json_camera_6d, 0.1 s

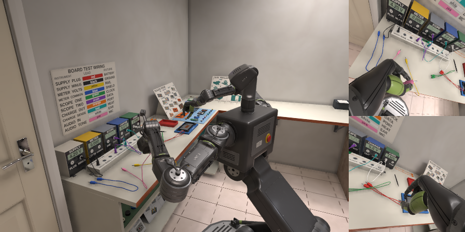R 82 -2 1496, -24 87 44, -68 -47 57, 10, tips 15 29 124, 15 65 126, 6 44 74, -10 41 66, -21 40 59. L -114 144 1119, 39 27 88, 83 -51 -21, 2, tips 15 -34 125, 17 -56 126, 7 -45 63, -10 -42 57, -22 -41 51. Base. Camera 665, -2 -95 -32
{"right": {"position": [0.082, -0.002, 1.496], "rotation": [-0.697, 0.160, -0.699, -0.676, -0.471, 0.566], "gripper": 0.010, "thumb": [0.015, 0.029, 0.124], "index": [0.015, 0.065, 0.126], "middle": [0.006, 0.044, 0.074], "ring": [-0.010, 0.041, 0.066], "little": [-0.021, 0.040, 0.059]}, "left": {"position": [-0.114, 0.144, 1.119], "rotation": [-0.392, -0.819, 0.418, 0.835, -0.508, -0.213], "gripper": 0.002, "thumb": [0.015, -0.034, 0.125], "index": [0.017, -0.056, 0.126], "middle": [0.007, -0.045, 0.063], "ring": [-0.010, -0.042, 0.057], "little": [-0.022, -0.041, 0.051]}, "base": [0.000, 0.000, 0.000]}

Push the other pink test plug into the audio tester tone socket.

{"right": {"position": [0.039, 0.023, 1.483], "rotation": [-0.575, 0.296, -0.763, -0.784, -0.467, 0.409], "gripper": 0.011, "thumb": [0.015, 0.029, 0.124], "index": [0.015, 0.065, 0.126], "middle": [0.006, 0.044, 0.074], "ring": [-0.010, 0.041, 0.066], "little": [-0.022, 0.040, 0.059]}, "left": {"position": [-0.124, 0.155, 1.142], "rotation": [-0.393, -0.820, 0.416, 0.836, -0.507, -0.210], "gripper": 0.000, "thumb": [0.016, -0.047, 0.121], "index": [0.018, -0.044, 0.121], "middle": [0.007, -0.045, 0.063], "ring": [-0.010, -0.043, 0.056], "little": [-0.022, -0.041, 0.052]}, "base": [0.000, 0.000, 0.000]}
